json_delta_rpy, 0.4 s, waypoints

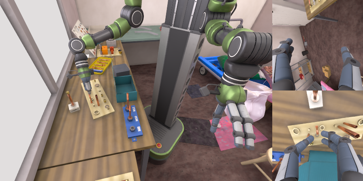R 447 -249 120, 1 -6 -100, -39 -92 6, 19, tips 0 -19 146, 12 17 147, -12 17 146. L 380 388 273, 62 35 -70, -61 -35 -71, 126, tips 0 75 145, 12 -74 147, -12 -74 147. Base. Camera 697 317 601, -58 -49 -65, -65 76 1

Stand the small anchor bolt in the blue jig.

{"right": {"position": {"x": -1.6, "y": 0.1, "z": -30.7}, "rotation": {"roll": -0.2, "pitch": -0.3, "yaw": -0.1}, "thumb": {"thumb_x": 0.0, "thumb_y": 0.5, "thumb_z": -0.4}, "index": {"index_x": 0.0, "index_y": -0.5, "index_z": -0.3}, "middle": {"middle_x": 0.0, "middle_y": 0.7, "middle_z": 0.1}}, "left": {"position": {"x": 0.1, "y": -0.3, "z": 0.1}}}
